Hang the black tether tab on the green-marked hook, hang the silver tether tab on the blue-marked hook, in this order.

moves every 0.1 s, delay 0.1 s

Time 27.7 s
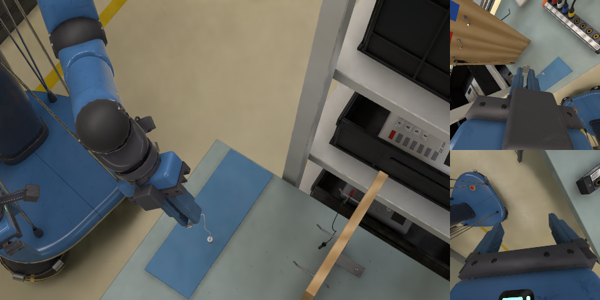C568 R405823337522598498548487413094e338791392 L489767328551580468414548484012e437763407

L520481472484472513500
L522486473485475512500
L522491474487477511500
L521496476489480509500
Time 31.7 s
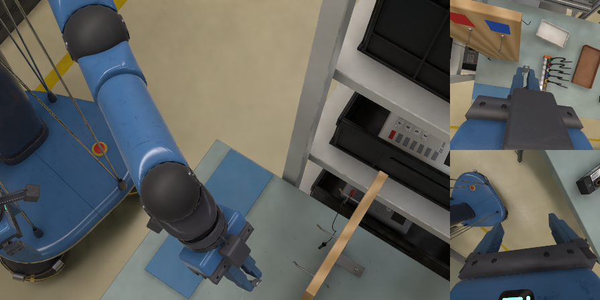C568 R405823337522598498548488413094e338791392 L510759303546584470446500416012e450731390

hold
hold
hold
hold
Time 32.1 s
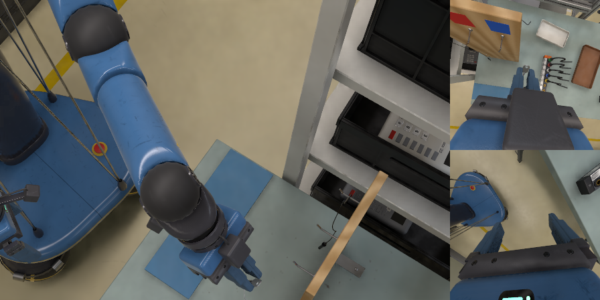C568 R405823337522598498548488413094e338791392 L510759303546584470446500416012e450731390

hold
hold
hold
hold
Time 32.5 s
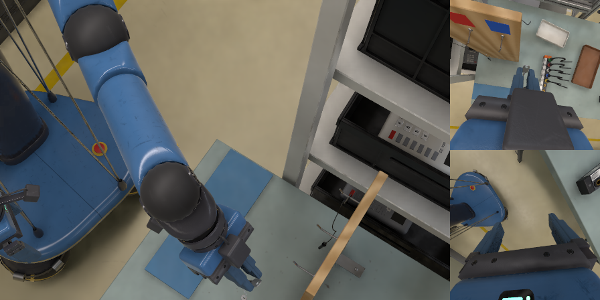C568 R405823337522598498548488413094e338791392 L510759303546584470446500416012e450731390

hold
hold
hold
hold
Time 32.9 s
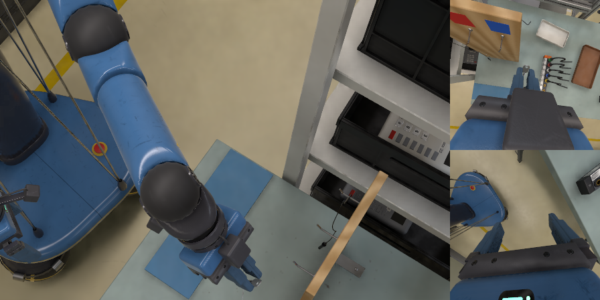C568 R405823337522598498548488413094e338791392 L510759303546584470446500416012e450731390

hold
hold
hold
hold
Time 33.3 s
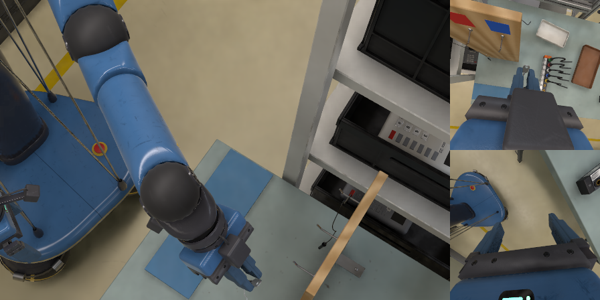C568 R405823337522598498548488413094e338791392 L510759303546584470446500416012e450731390

hold
hold
hold
hold
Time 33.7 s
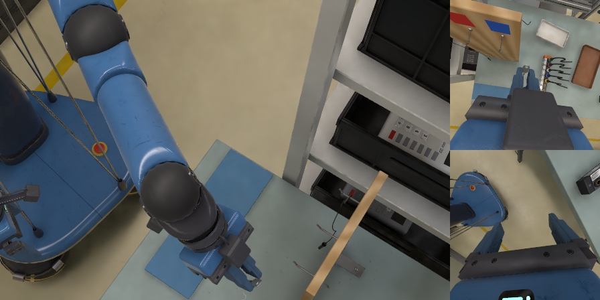C568 R405823337522598498548488413094e338791392 L510759303546584470446500416012e450731390

hold
hold
hold
hold
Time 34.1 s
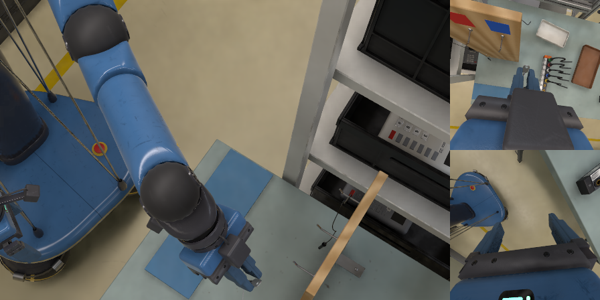C568 R405823337522598498548488413094e338791392 L510759303546584470446500416012e450731390

hold
hold
hold
hold
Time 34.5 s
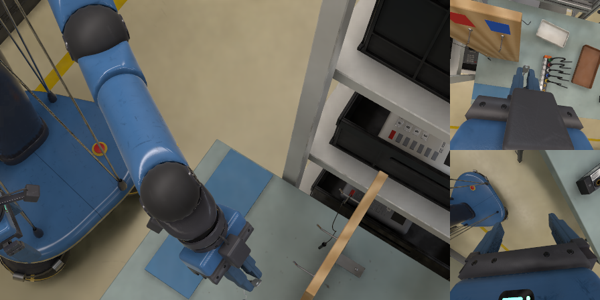C568 R405823337522598498548488413094e338791392 L510759303546584470446500416012e450731390

hold
hold
hold
hold
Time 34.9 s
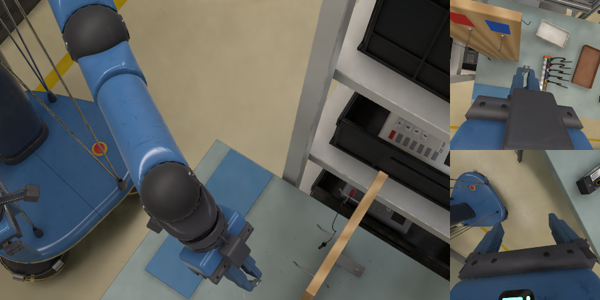C568 R405823337522598498548488413094e338791392 L510759303546584470446500416012e450731390

hold
hold
L502500501
L504501503499500499500
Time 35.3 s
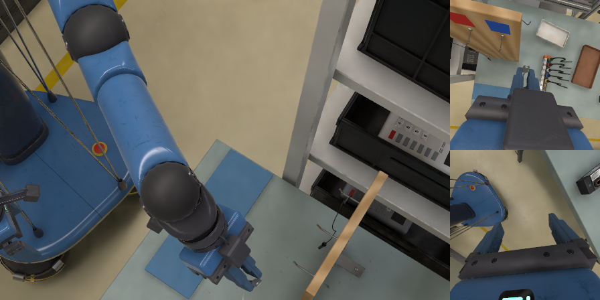C568 R405823337522598498548488413094e338791392 L510759303546584470446500416012e450731391

L507502506498500498500
L509503509498500497500
L512504510497500496500
L513505511497500496500
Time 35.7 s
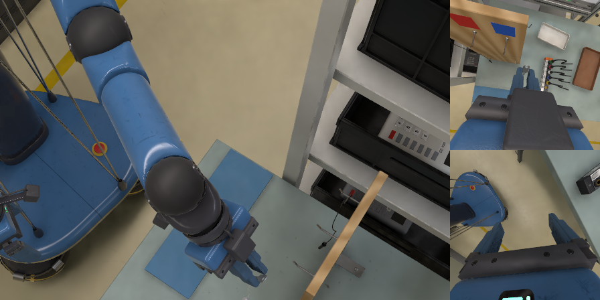C568 R405823337522598498548488413094e338791392 L512760306548582469446500416012e451736393

L512504511498500496500
L511503510498500497500
L509503508499500498500
L508503507
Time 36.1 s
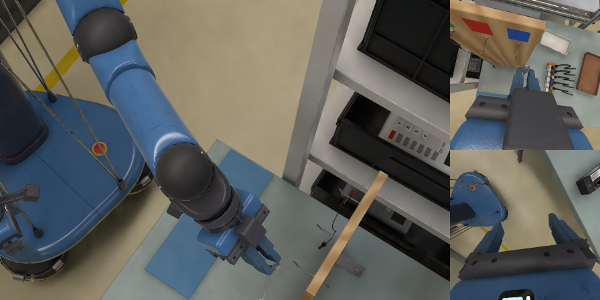C568 R405823337522598498548488413094e338791392 L518762311553577465446500416012e452744398

L508503507
L507502506
L506503503
L505504501
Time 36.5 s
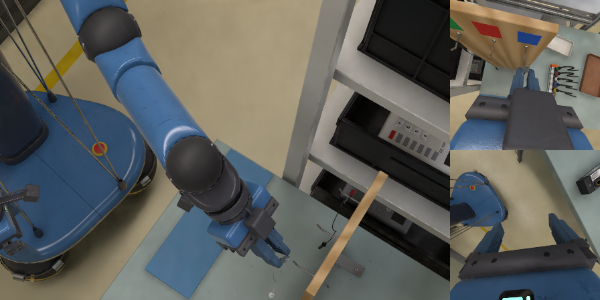C568 R405823337522598498548488413094e338791392 L521763313553577465445500416012e453745399

L504504500
L504504498
L504504497
L504503498
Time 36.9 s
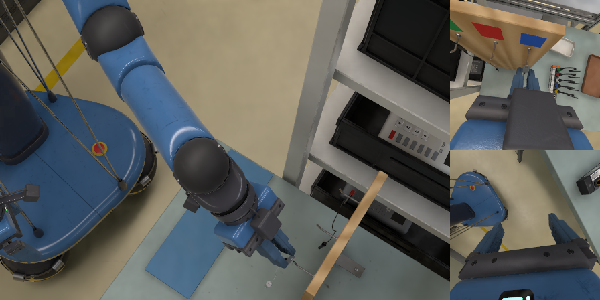C568 R405823337522598498548488413094e338791392 L524766313553577466445500416012e454744399

L503503498
L503503497499500499500
L504503497498500498500
L505502498497500496500
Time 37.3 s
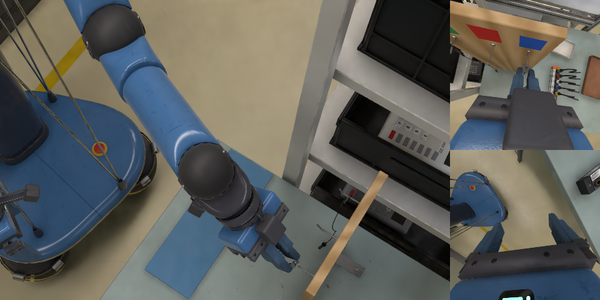C568 R405823337522598498548488413094e338791392 L525767312554577465445500416012e454743399

L505501498496500494500
L504501497495500492500
L504501497494500491500
L503501497494500492500
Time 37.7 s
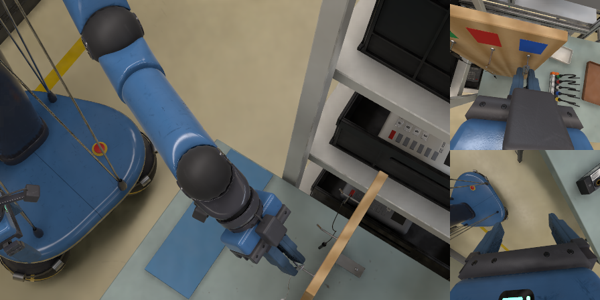C568 R405823337522598498548488413094e338791392 L527768310561569460446500416012e452748401

L502501498496500494500
L502500499497500496500
hold
hold
